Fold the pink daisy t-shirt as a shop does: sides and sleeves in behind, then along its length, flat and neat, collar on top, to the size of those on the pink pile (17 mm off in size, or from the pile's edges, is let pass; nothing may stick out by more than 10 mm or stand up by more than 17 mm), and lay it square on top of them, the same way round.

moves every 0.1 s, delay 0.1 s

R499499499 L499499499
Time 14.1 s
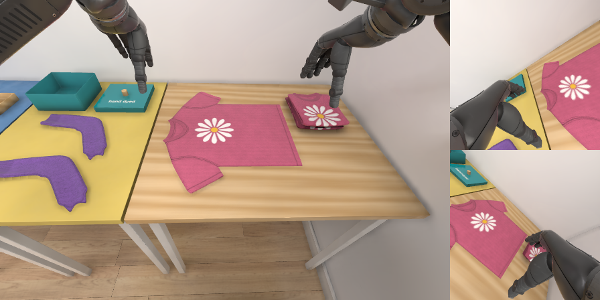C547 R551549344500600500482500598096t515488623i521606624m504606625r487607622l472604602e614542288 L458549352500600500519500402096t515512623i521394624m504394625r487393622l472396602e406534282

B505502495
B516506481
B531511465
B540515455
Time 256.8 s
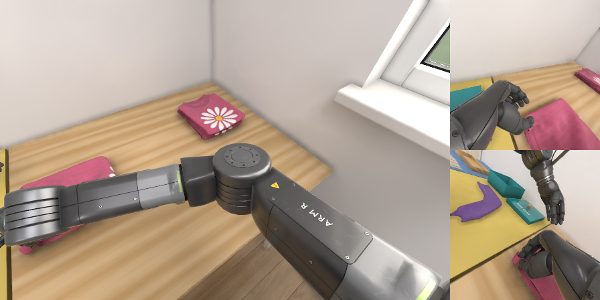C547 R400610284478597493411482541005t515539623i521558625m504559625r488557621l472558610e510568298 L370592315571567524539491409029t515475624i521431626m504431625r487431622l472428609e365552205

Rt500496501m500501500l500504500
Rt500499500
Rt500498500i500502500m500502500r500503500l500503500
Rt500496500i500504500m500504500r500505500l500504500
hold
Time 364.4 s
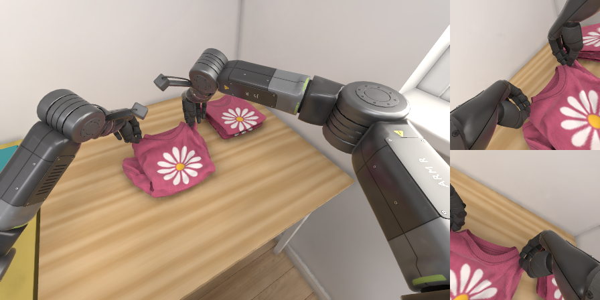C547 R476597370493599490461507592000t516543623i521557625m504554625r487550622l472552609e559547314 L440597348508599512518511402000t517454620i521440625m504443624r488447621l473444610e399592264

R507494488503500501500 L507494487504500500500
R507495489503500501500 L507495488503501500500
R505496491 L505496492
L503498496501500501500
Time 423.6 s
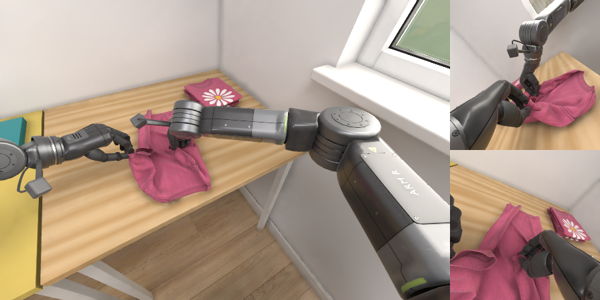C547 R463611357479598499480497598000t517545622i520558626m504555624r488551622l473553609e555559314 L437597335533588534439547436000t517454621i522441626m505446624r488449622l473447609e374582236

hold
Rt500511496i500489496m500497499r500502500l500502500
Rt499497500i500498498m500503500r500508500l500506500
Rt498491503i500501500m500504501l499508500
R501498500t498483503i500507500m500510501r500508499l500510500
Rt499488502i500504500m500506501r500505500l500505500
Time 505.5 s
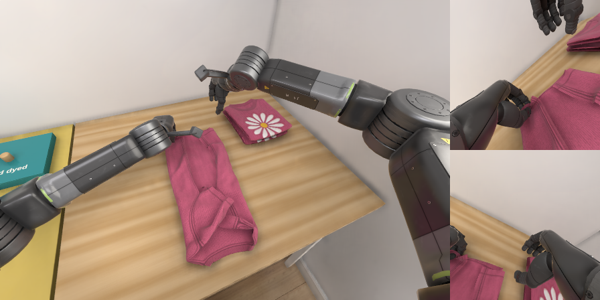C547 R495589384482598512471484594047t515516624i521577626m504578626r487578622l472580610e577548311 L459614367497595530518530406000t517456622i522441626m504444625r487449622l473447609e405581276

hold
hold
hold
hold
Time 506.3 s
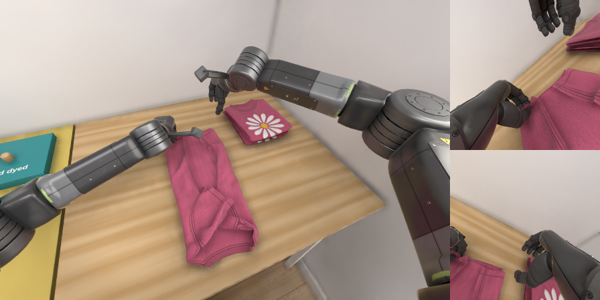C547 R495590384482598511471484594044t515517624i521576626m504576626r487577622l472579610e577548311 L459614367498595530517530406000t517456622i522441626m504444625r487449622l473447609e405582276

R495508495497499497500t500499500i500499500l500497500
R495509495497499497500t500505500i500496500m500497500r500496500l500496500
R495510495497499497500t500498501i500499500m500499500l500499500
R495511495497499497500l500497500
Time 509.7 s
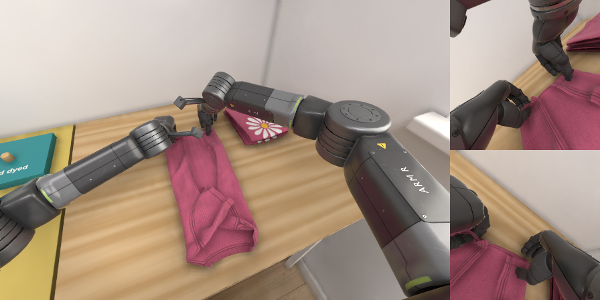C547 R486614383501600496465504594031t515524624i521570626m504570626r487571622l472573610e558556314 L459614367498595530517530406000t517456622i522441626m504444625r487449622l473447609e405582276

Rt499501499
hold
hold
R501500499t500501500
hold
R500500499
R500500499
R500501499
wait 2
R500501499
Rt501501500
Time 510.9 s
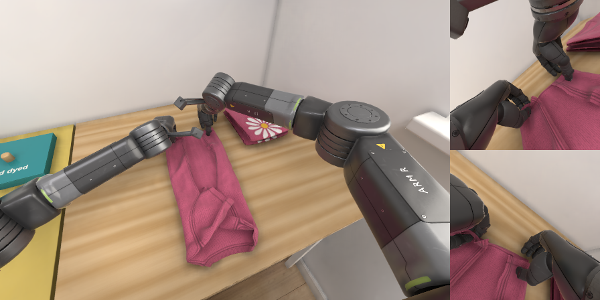C547 R486614383501600496465504594031t515524624i521570626m504570626r487571622l472573610e558556314 L459614367498595530517530406000t517456622i522441626m504444625r487449622l473447609e405582276

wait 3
R500502499500500499500
hold
hold
R501502498i500498499m500499499r500496500l500496500
R501503498t501506499i500496499m500497499r500492500l500493500
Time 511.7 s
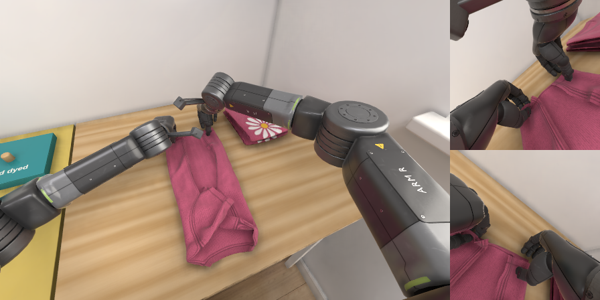C547 R486614383502600496465504594031t515524624i521570626m504570626r487571622l472573610e557556314 L459614368498595530517530406000t517456622i522441626m504444625r487449622l473447609e405582276

R501503497t501513498i500493499m500496499
R501502497t502521494i500489497m500494498
R501502497t500499501i500501501m500500501r500502500l500501500
R502502497t500496501i500502501m500501501r500501500l500499500
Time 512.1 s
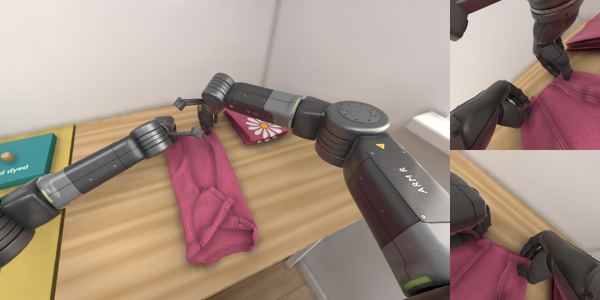C547 R486614382502600496465505594015t516534622i521562624m504565624r487563622l472566610e557556314 L459614368498595530517530406000t517456622i522441626m504444625r487449622l473447609e405582276

Rt500504500i500497500m500498500r500497500l500497500
R502503496t502517494i500489497m501493498l500496500
Rt502521492i500487496m501492498r500496500l501497500
R501502497t502517493i500490496m500494498r500497500l501497500
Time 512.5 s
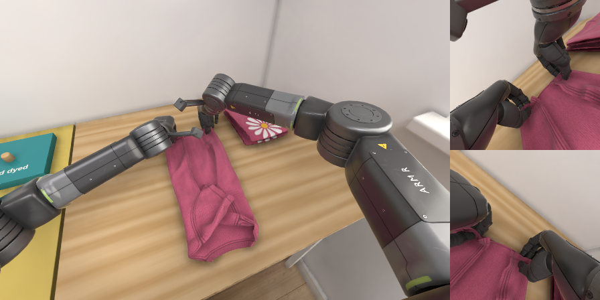C547 R487614382502600496465504594007t516539621i521559624m504563624r487562622l472564610e558556314 L459614367498595530517530406000t517456622i522441626m504444625r487449622l473447609e405582276

R501502496i499490497m500495499r500497500l500497500
Rt501514494i499489496r500497500l500497500
R502502496i499488496m500495498
R502503496t502514494i499487496m500495498r500498500l500498500
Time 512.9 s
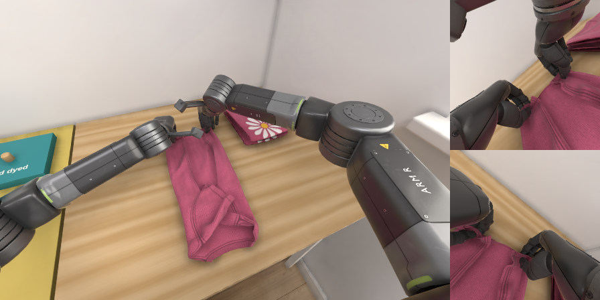C547 R487615381501600496465504594000t516544620i521559624m504560624r487558622l472560610e559556314 L459614367498595530517530406000t517456622i522441626m504444625r487449622l473447609e405582276

R502503495t502515494m500494498r500498500
Ri500486495l500498500
R502504496i500485495r500498500
Rt502516493m501493498l500498500
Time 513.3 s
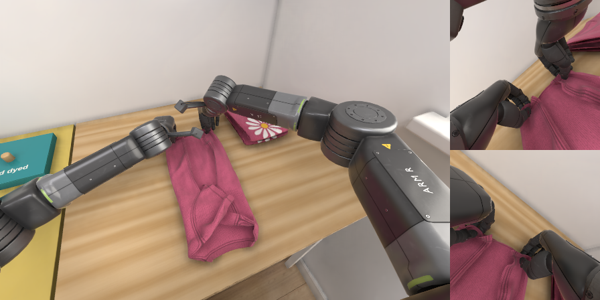C547 R487614380501600497465503594000t516545621i520559625m504559624r487556622l472558610e560556314 L459614367498595530517530406000t517456622i522441626m504444625r487449622l473447609e405582276

R501503496r500498500
Ri499484494
Rt501517492m500493497l500499500
Rr500499500
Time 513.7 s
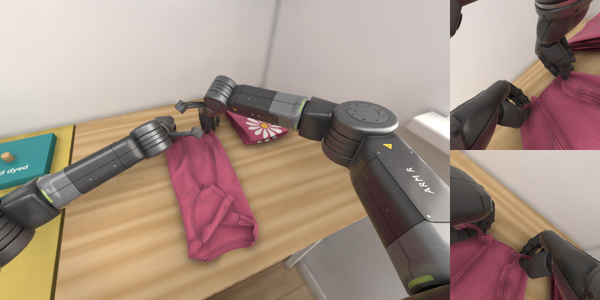C547 R487614380501600497465503594000t517545621i521559625m504558625r487553622l472556610e561556314 L459614368498595530517530406000t517456622i522441626m504444625r487449622l473447609e405582276

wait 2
R501502497499499500500i499483494 L500497499501501500500
R501499497499499501500 L500496499503503500500
R501497497500500501500t501518492m501492497l500499500 L500494498504504500500
R501494497501500502500r500499500 L500493498505504500500
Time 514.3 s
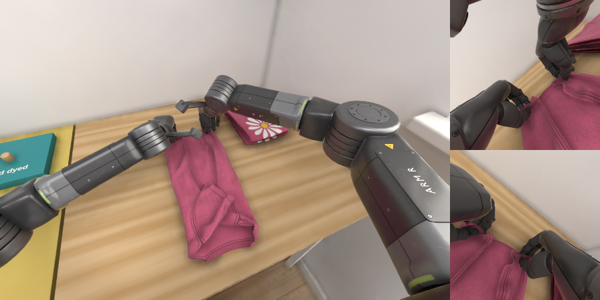C547 R487614379500600496465504593000t517544621i522559626m504558625r487553622l472555610e561556314 L459613367498595532515532406000t517456622i522441626m504444625r487449622l473447609e405582276

R501491497501500502500t501519491 L499491498505504500500
R502489497501500502500i498483493m500492497l500499500 L499491498505504500500
R502489497501500502500i498482493 L500490497505504499500
R502489497502499502500 L500490497504504499500
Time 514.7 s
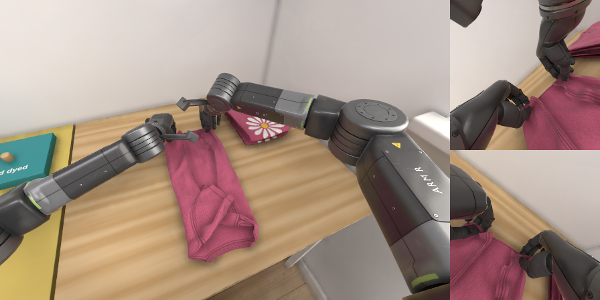C547 R488611379498600498465502594000t517544622i521559626m504557625r487552622l472554610e564555314 L459610367500593538510538408000t517456622i522441626m504444625r487449622l473447609e402582274

R501489497502499503500r500499500 L501489497504504499500
R502488497502499503500t502520491m500492496l500499500 L500489497504503500500
R502489496 L500489497503502500500
R502489495502499502500 L500490496503502499500
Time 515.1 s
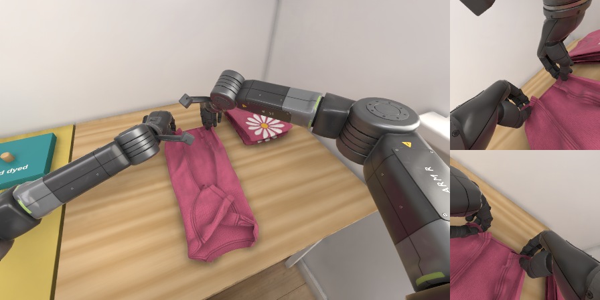C547 R488607378495600500464498593000t516544622i520559626m504557625r487551622l472553610e567554313 L459606366503590543506543410000t517456622i522441626m504444625r487449622l473447609e399582272

R501490495502500502500 L501490496502502499500
R502491496502500502500i500481493 L501492496502502500500
R501492497 L501492497
R502494497501499501500r500499500 L500493497501501500500
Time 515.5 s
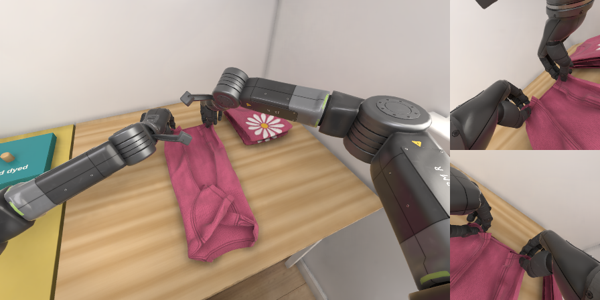C547 R489604377492600502464495593000t517545622i522559626m503556625r487551622l472553610e570552313 L459603365504589545504545411000t517456622i522441626m504444625r487449622l473447609e398581271

R501496498t501520490m501492497l501499500
hold
hold
Rt500521490i496481492
R500499498
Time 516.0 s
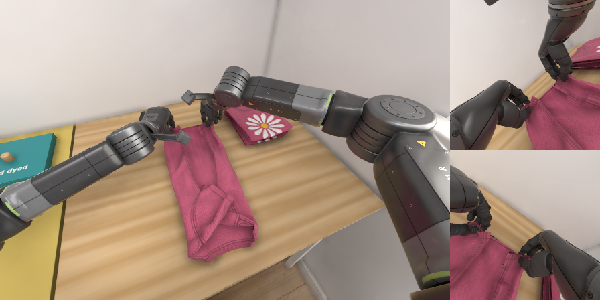C547 R489603376492600503463494593000t518544622i524558626m504555625r487550622l473552610e571552313 L459602365505589546504545411000t517456622i522441626m504444625r487449622l473447609e397581270

hold
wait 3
R501496498 L501497498
R502494496 L502495496
R502491494501500501500 L502492494
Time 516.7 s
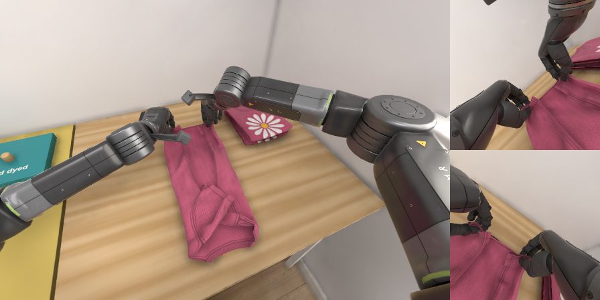C547 R489603376492600503463494593000t517545622i521559626m504555625r487550622l473552610e571552313 L459602365505589545504545411000t517456622i522441626m504444625r487449622l473447609e397581270

R502491493 L502491493
R503490493 L502490493e497494501
R503490492500501500500 L502491493
R503489492 L502491493
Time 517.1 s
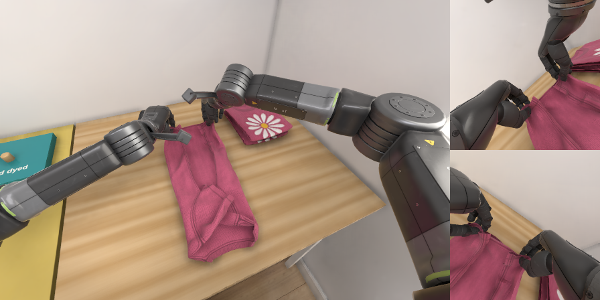C547 R490600374491600504463493593000t517545622i521559626m504555625r487550622l473552610e574550312 L460599363505589546503546411000t517456622i522441626m504444625r487449622l473447609e396579271

R502489493 L503491493500501499500
R502491494 L502492494
R502493495 L501494495
hold
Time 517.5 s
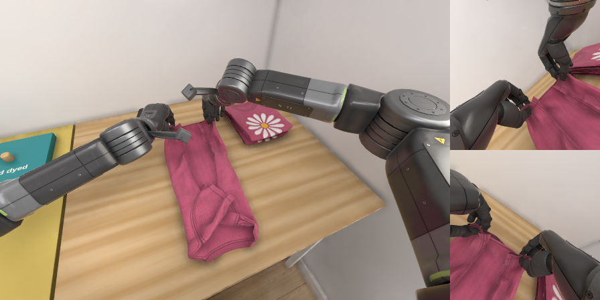C547 R490596372491600504464493593000t517545622i521559626m504555625r487550622l473552610e576549312 L461596361506589546503545411000t517456622i522441626m504444625r487449622l473447609e395578270

hold
L500498499
hold
hold
hold
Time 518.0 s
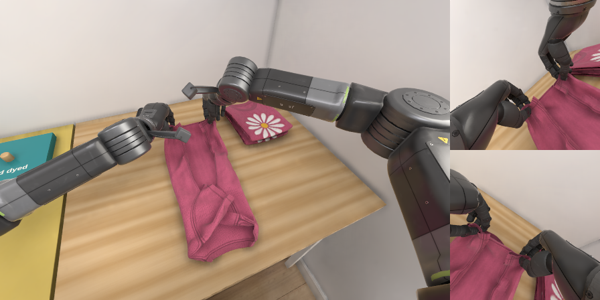C547 R491595371491600504464493593000t517545622i521559626m504555625r487550622l473552610e576548311 L461595360506589546503545411000t517456622i522441626m504444625r487449622l473447609e395578270

B499500500
B492499500
R500498498 B479496500
B464494500
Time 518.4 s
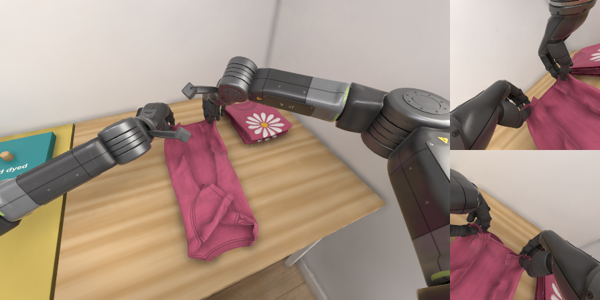C547 R491596371491600503464494593000t517545622i521559626m504555625r487550622l473552610e576548311 L461595359506589545503545411000t517456622i522441626m504444625r487449622l473447609e395577270

B452492499
B443490499
R501499499501500500500 B439489499
B441490500
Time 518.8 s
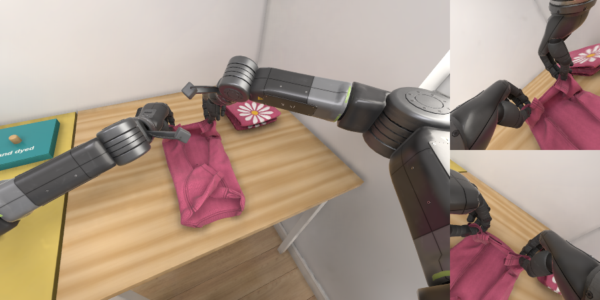C547 R491594370491600504464493593000t517545622i521559626m504555625r487550622l473552610e576548314 L461594359506589546503546411000t517456622i522441626m504444625r487449622l473447609e394577273

R500502502 B445491500
B455493500
B469495500
B484497500
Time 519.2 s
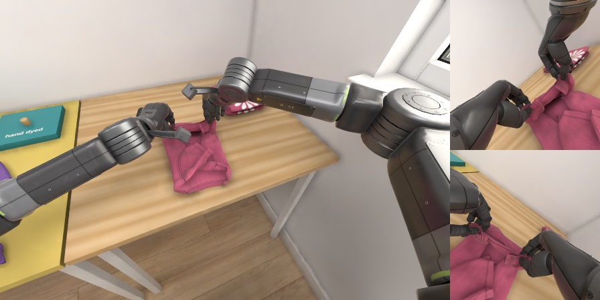C547 R491595372491599505464492593000t517545622i521559626m504555625r487550622l473552610e575548315 L461595361506589546503546411000t517456622i522441626m504444625r487449622l473447609e394578273

hold
hold
hold
hold
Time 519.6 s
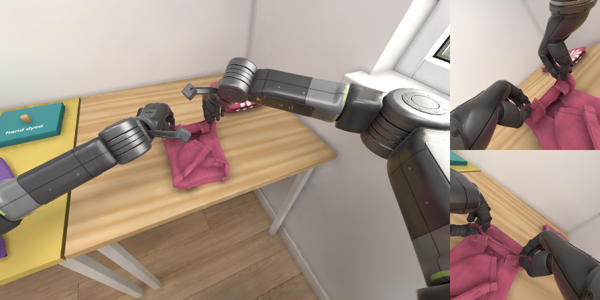C547 R491596371491600504464493593000t517545622i521559626m504555625r487550622l473552610e576548311 L461595360506589545503545411000t517456622i522441626m504444625r487449622l473447609e395578270

L501496496
hold
hold
hold
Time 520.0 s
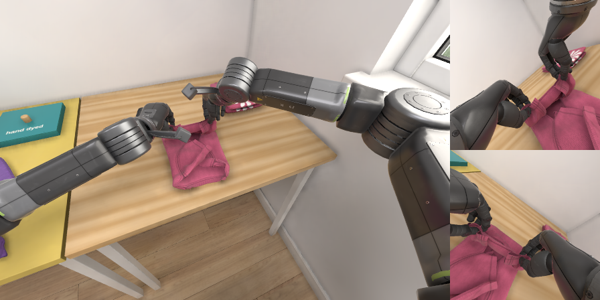C547 R491595371491599504464493593000t517545622i521559626m504555625r487550622l473552610e576548312 L461595360506589546503546411000t517456622i522441626m504444625r487449622l473447609e395578271

hold
hold
hold
B495499500
B483497500
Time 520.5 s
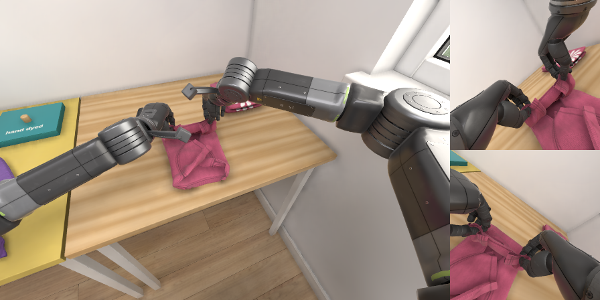C547 R491595371491600504464493593000t517545622i521559626m504555625r487550622l473552610e576548311 L461595360506589546503545411000t517456622i522441626m504444625r487449622l473447609e395578270

B467495500
B453493500
B446492500
B449493500
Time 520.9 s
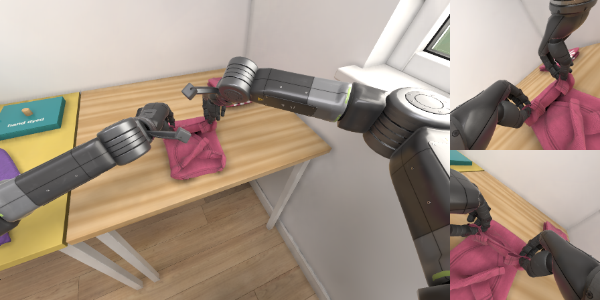C548 R491595370491600504464493593000t517545622i521559626m504555625r487550622l473552610e577547309 L461595359506589545503545411000t517456622i522441626m504444625r487449622l473447609e395577268

B458494500
B472496500
hold
hold
